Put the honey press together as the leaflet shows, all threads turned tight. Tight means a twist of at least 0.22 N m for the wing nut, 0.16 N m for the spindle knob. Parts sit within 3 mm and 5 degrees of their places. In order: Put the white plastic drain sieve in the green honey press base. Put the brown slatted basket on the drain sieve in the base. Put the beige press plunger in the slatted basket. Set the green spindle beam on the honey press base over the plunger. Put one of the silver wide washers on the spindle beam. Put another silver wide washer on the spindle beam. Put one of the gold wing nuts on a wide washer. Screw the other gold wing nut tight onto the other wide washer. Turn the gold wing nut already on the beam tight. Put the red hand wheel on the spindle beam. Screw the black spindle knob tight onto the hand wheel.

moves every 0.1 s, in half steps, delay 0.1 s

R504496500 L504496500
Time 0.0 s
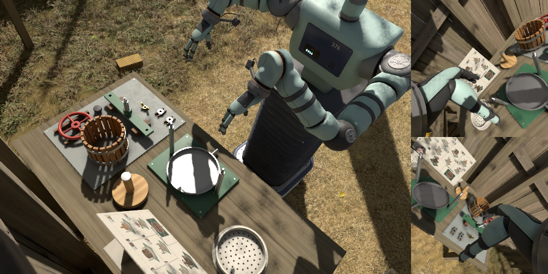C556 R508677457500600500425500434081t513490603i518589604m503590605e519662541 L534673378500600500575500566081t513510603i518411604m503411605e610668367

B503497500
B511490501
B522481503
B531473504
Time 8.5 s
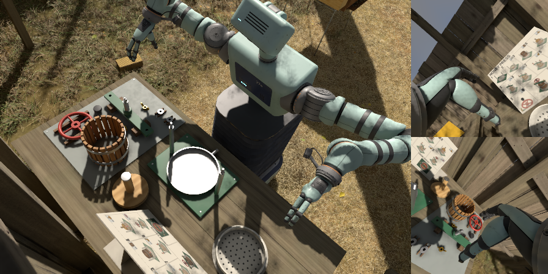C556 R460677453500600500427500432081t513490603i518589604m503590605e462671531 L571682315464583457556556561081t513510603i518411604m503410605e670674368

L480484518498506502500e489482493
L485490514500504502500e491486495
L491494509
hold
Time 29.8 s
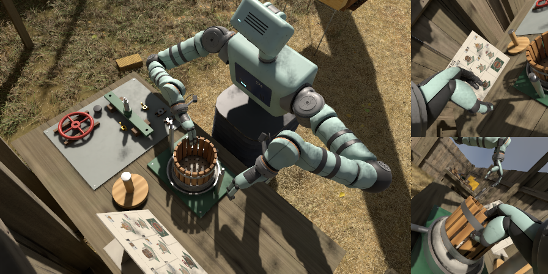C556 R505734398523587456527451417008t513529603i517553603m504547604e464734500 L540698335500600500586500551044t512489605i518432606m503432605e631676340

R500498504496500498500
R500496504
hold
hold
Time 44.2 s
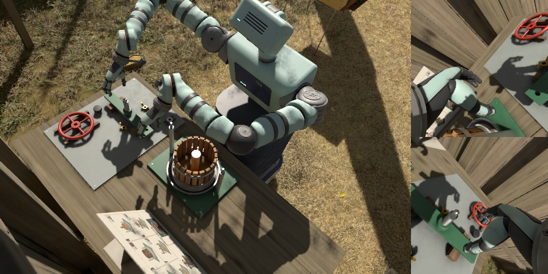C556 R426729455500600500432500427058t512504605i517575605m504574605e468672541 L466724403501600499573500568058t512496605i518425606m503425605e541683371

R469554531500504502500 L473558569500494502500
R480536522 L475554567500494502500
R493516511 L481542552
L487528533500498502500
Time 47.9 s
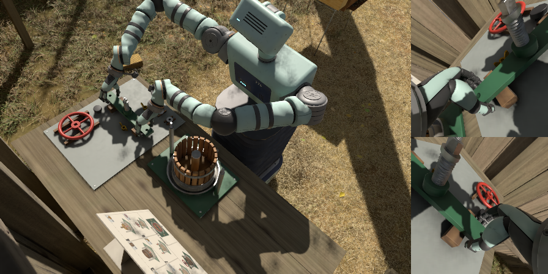C556 R416752462500600500430500428042t513510605i517564605m504564605e466681540 L457752423500600500570500572045t513492605i518434606m503435606e532693393

Rt500504500i500501500m500501500 Lt500496500i500506500
Rt500501500i500501500m500501500 Lt500496500i500500499
Rt501511499i500492499m500496499 Lt500496500
Rt501521495i500484496m500490497 Lt500495500
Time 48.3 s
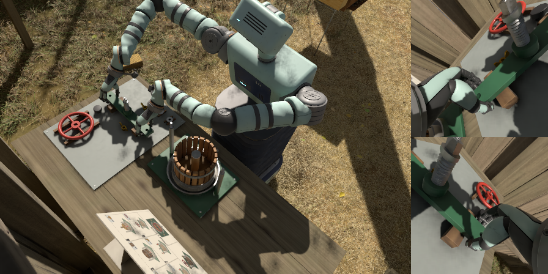C556 R416752462500600500430500428039t513513605i517564606m504564606e466681540 L457752423500600500570500572040t513488605i518437606m503436606e532692393

Rt502529491i500478494m500487496 Lt500494499
R504492500 L502492500t500498499
R504486500t502529491i499479494m500487497 L502486500t501488498i500507500m500505499
R504470498 L506472497t502477494i499514497m500509497
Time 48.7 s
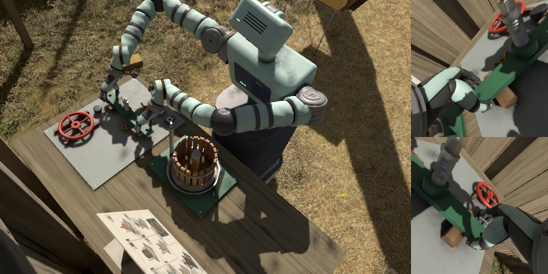C556 R416752462500600500430500428034t513515604i518561605m503562605e466681540 L457752423500600500570499572038t513485605i518435605m503435606e532692393

R507454491 L509460491t503470491i499519496m500512497
R514446478 L514450478
R522438463 L520448464t502482493i500512497m500509498
R529430447t504531490 L527440449t500491497i500508498m500507499
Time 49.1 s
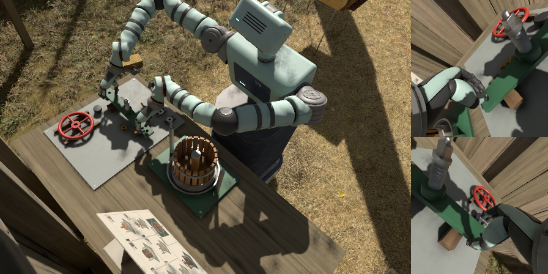C556 R417746461500600500430500429034t512514605i517560605m503561606e466678540 L458745421500600500570500572000t515461598i517451602m503445603e532688390

R525438451 L525444453t498514507i501496504m500500503
R515466474 L514470476t498512507i501497503m500500503
Lt498509505i500499502m500501502
R502494502 Lt499500502i500504501m500504501
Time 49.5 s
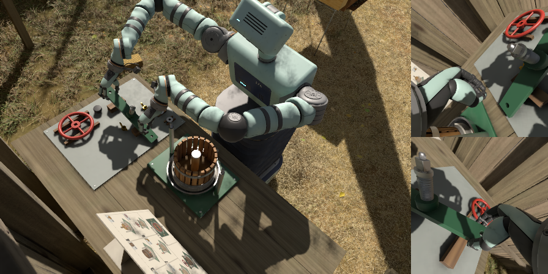C556 R421735452500600501430500428034t510514605i518560605m503561606e464679537 L462735412500600501570500572005t513467603i518449605m503449605e536682380

Lt500496500i500505500m500505500
Rt506531490 Lt500496500i500506500m500505500
R504490500 Lt500498500m500501500
R501500508 L504496500t500509500i500493500m500493500
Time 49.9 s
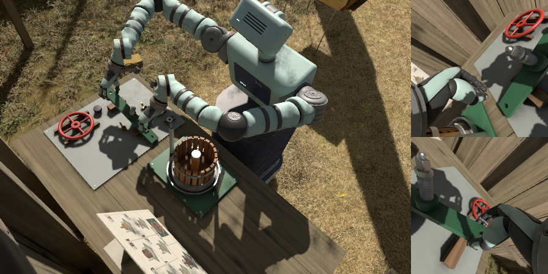C556 R421736452500600500430500428034t511514605i518560605m503561606e464679537 L462735412500600500570500572000t513466604i518454606m503454605e536682381

R496514517500500500500 L504494500t500515500i500486500m500486500
R490522523 Lt500519500i500483500m500483500
R489526529 Lt500520500i500481500m500481500
R487528533 Lt500518500i500482499m500485500
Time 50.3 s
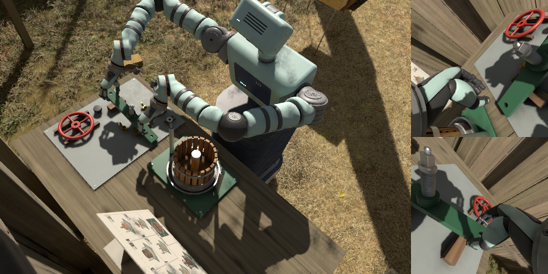C556 R420740455500600500431500428034t513514605i518560605m504561606e465679539 L462735412500600500570499572028t513481605i518441606m503440605e536682381

R487528531 Lm500488500
R491524527
R494520521
R497516512 L499502510
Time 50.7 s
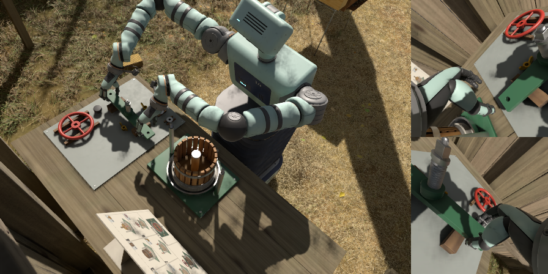C556 R417747460500600500431500428034t515514605i518560605m503560606e466679540 L462735412500600500570500572056t513495605i518426605m503427606e536682381

R499514508 L494510523
R501508506 L489518533
L488520537
L490518535
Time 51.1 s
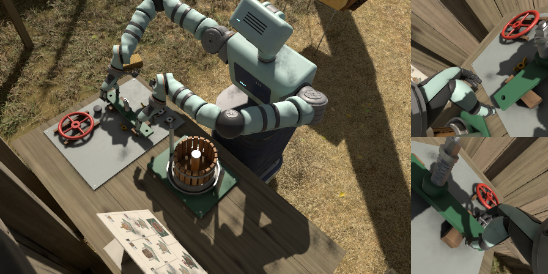C556 R416752462500600500431500428034t515514605i518560605m503560606e466681540 L459739418501600500570499572058t513496605i518426605m503425605e533685388

L493514527
R504492500t501531490m501489496 L497506514
L502500504
hold
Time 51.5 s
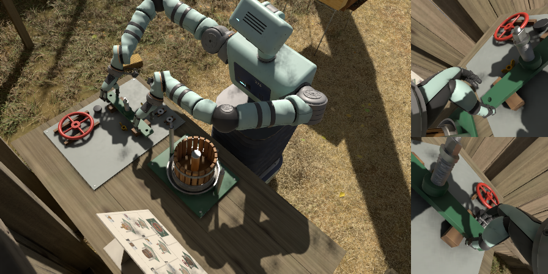C556 R416752462500600500431500428034t514514605i518560605m503560606e466681540 L457742423501600500569499572058t513496605i518426605m503425605e532687392

hold
hold
hold
hold
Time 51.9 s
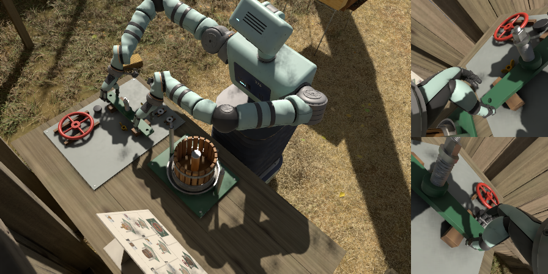C556 R416752462500600500430500428034t514514605i518560605m504560606e466681540 L457742423500600500570500572058t513496605i518426605m503425605e532687392

L504510500498500502500
L506524501
L506528501
L504528500
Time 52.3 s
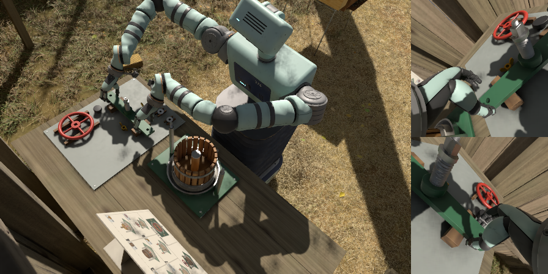C556 R416752462500600500430500428034t513514605i518560605m504560606e466681540 L457745423500600500570501572058t513496605i518426605m503425605e532688392

L504526500
L504518500
L506508499
hold
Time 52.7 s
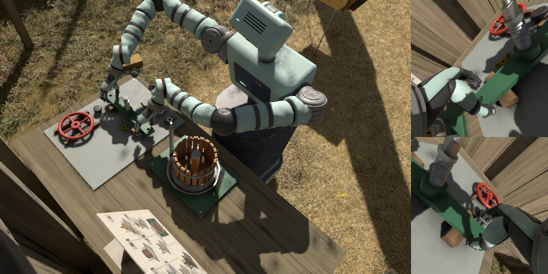C556 R416752462500600500431500428034t513514605i518560605m504560606e466681540 L457751423500600500570501572058t513496605i518426605m503425605e532692393

L504496500
hold
Lt500497500i500504501m500503500
L504496500t500495500i500507501m500505500
L504498500t500495500i500506500
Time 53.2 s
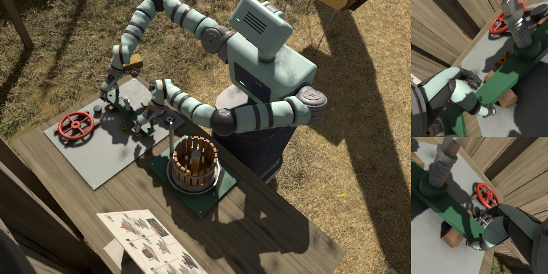C556 R416752462500600500431500428034t513514605i518560605m504561606e466681540 L458752423500600500570501572057t513496605i518426605m503426606e532693393

Lt501500500i500504500m500505500
Lt500501500i500505500m500505500
Li500505500m500505500
L504498500i500505500m500506500
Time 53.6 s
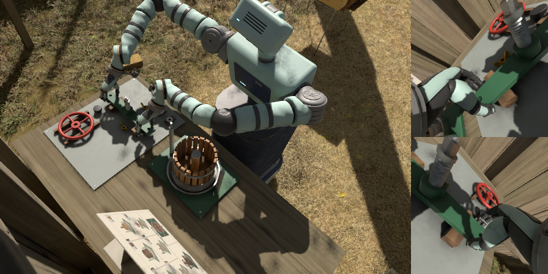C556 R416752462500600500431500428034t512513605i518560605m504561606e466681540 L458752423500600500570501572049t513494604i518433605m503432606e532693393

Li500506500m500506500
Li500505500m500506500
Li500506500m500506500
Li500506500m500506500
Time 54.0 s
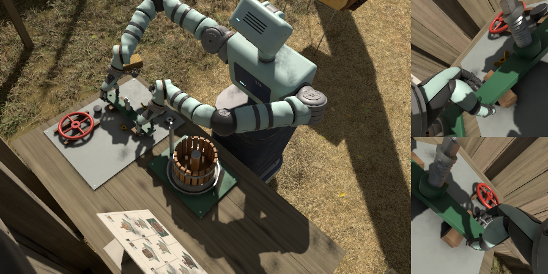C556 R416752462500600500431500428034t512513605i518560605m504561606e466681540 L458753423500600500570501572043t513495604i518440606m503439606e532693393

Li500506500m500506500
Li500506500m500506500
Li500501500m500506500
Lt500497500i500502499m500501499
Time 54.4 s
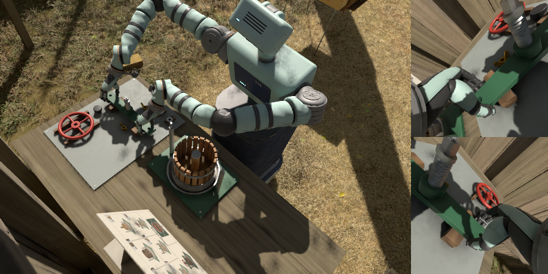C556 R416752462500600500431500428034t512513605i518560605m504561606e466681540 L458753423500600500570501572038t513496604i518445606m503446606e532693393

Lt501484499i500508497m500503498
Lt501472497i499515495m501506497
Lt502465494i499519493m501509496
Lt502467494
Lt502466493i499521492m500512496
hold
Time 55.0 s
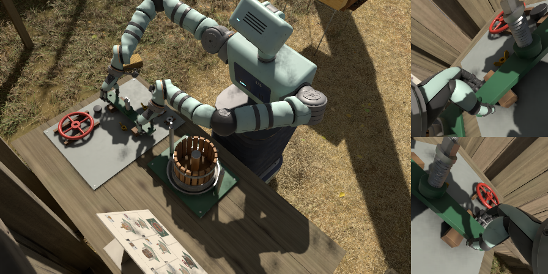C556 R416752462500600500431500428034t512513605i518560605m504561606e466681540 L458753423500600500569501572034t513494605i518447606m504447605e532693393

Li498521491
hold
Rt505531490i499482494m500488495
hold
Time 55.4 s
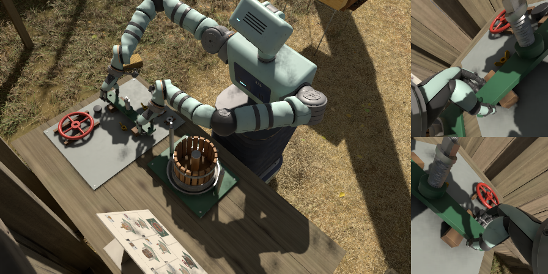C556 R416752462500600500431500428034t512513605i518560605m504561606e466681540 L458752423500600499569501572034t514495605i526449605m503449606e532693393

R504490500 L502492504
R504486500 L504490504
R504480500 L504484502
R504476500 L504478502t502465493i491520491m501509496
R504474500 L504474504
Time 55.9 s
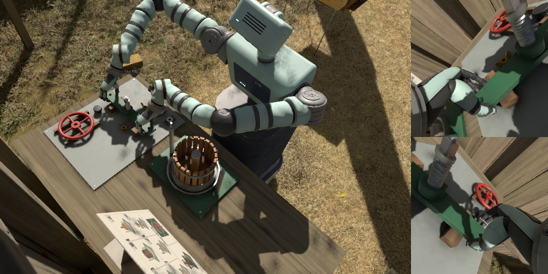C556 R416751462500600500431500428034t512513605i517559605m504560605e466680540 L457752422500600499569501573034t514495605i526449605m503449606e532693393

R506476499 L506474503
R506478499 L506478499
R504480500 L504478500t504465492i500520491
L504482500
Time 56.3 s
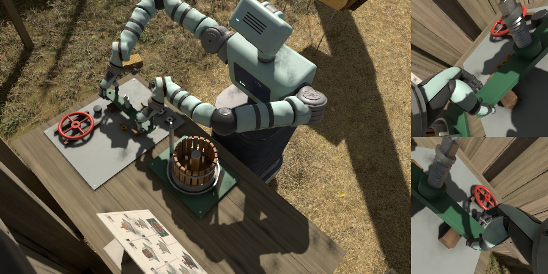C556 R417748462500600500431500428034t512513604i517559605m504560605e467678541 L458748423499600499570501572034t513494605i517448606m504448606e532691392

hold
L504490502i493522490m500510495
hold
R506490499
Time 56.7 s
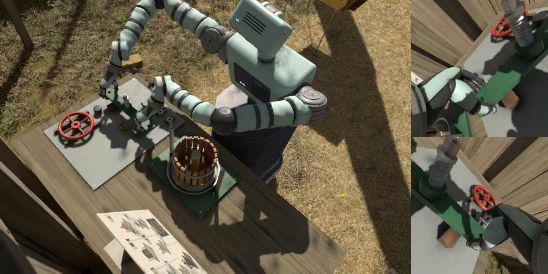C556 R416747462500600500431500428034t512513604i517559605m504560605e467678541 L457748423500600499569501572034t514494605i520447606m505447606e532690392

Li497522491
hold
Li499521491
L506490499
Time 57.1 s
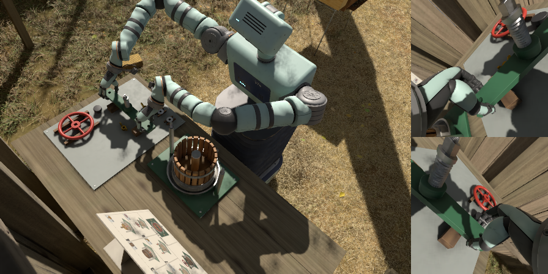C556 R416747462500600500431500428034t512513604i517559605m504560605e467678541 L457748423499600499570501572034t513494605i516447606m504447606e532690392

R506490501
Rt506532490i500482495 Li493522489
hold
hold
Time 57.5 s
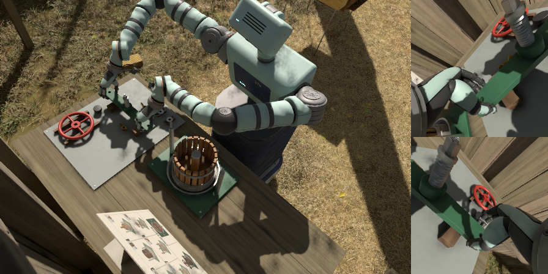C556 R416747463500600500431500428034t512513604i517560605m504560605e467678541 L458747423499600499569501572034t515495605i522448606m505448606e532690392

Li496521490
R507484493 L508486495
R512476485 L512476483t504465492i498520491
R517464472500502502500 L517464470i501519492
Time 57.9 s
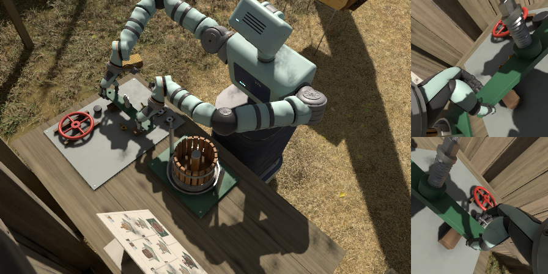C556 R417746461500600500431500428034t513513604i518560605m504560605e467678541 L458747422499600499570501572034t513494605i515448605m504448606e532690392

R522454461 L522454461502500500500
R525446453 L525448453
R528440445 L528442445i498520491
R530436441498502500500 L530436443500502498500
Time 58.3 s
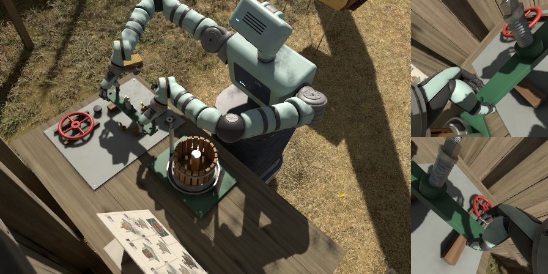C556 R421738452500600500430500428034t512513604i518560605m504560605e465679538 L462738412499600500570501572034t515494605i520448606m505448606e535685382

R532436440 L528434441
R534436442 L532436440
R536436442500502502500 L536438442
R542438443 L540438442500500500500
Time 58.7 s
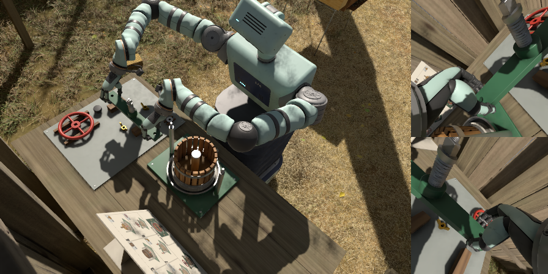C556 R427725439500600500430500429034t513513604i518560605m504561606e460684531 L468726399499600499571501571034t514494605i517448605m505448606e543677369

R549442445 L546440443
R553446448498502500500 L551444446
R557446450 L555446450
R559448452 L557448452500500500500t502466493i500520492
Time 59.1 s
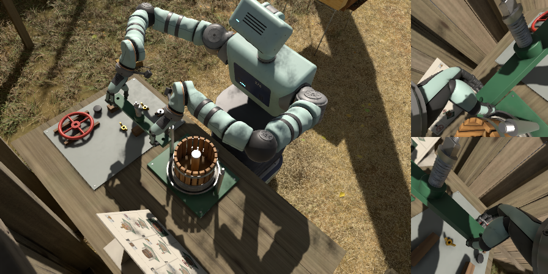C556 R438715427500600500429500430034t513513604i518560605m504561606e455685519 L478715386499600499571501570034t514494605i517448605m505448606e553671358

R559448452t507532490 L559448450
R559450452500502502500 L559448450
R561450451 L559448450500502498500
R565454453 L563454453
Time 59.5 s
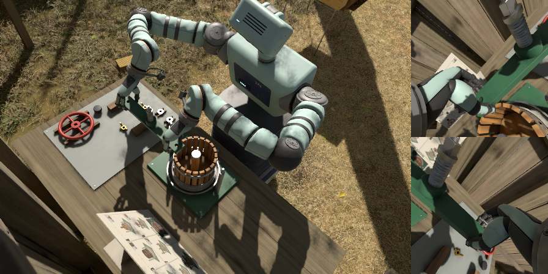C556 R450705416499600500429499430034t513513604i518560605m504561605e452681505 L490706375498600499571502570034t514494605i518447606m505447606e567665349

R570462457498502500500 L570462457
R576472462 L574470462
R581480467 L579480468
R581486471500502500500 L581486471
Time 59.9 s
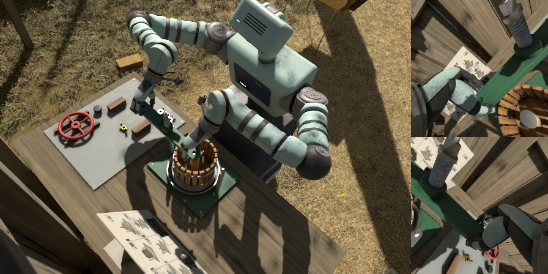C556 R465699406499600499428499430034t513513604i518560605m504561605e452675491 L505700365498600499572502569034t514494605i518447606m505447606e584663342

R580490476 L580490474
R572490478 L570492479502502498500
R560490482 L559492484
R547492487498502500500 L545492487
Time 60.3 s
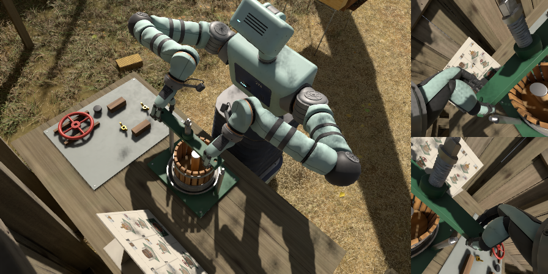C556 R483699400499600500428499431034t513513604i518560605m504561605e457667476 L523700358498600499573502569034t514494605i518447606m505447606e606663339

R533492492 L531492493
R520492498 L520490498
hold
hold
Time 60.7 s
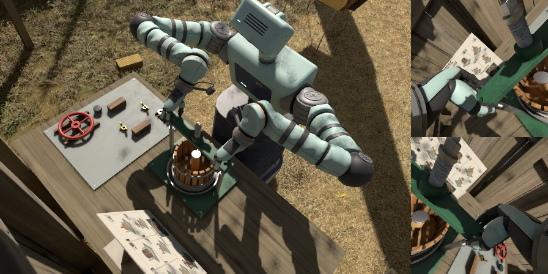C556 R488699398499600499428499431034t513513604i518560605m504561605e458665473 L527699356499600499573502569034t514494605i518447606m505447606e611664339

L501492506500500500500
hold
hold
R501492508498500504500 L501494508498500502500
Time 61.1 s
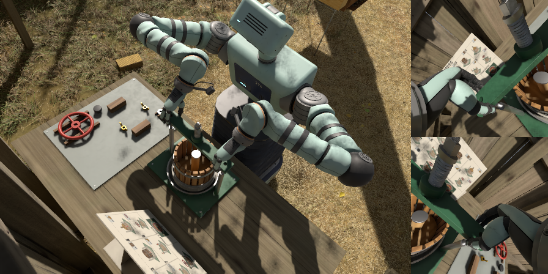C556 R488699398499600499428499431034t513513604i518560605m504561605e458665473 L527699357498600499573502569034t514494605i518447606m505447606e612664339

R501494510495500507500 L501494512496500504500
R501498510 L501496512496500502500
R501500508496502502500 L501500510496500502500
R500506504 L501506508
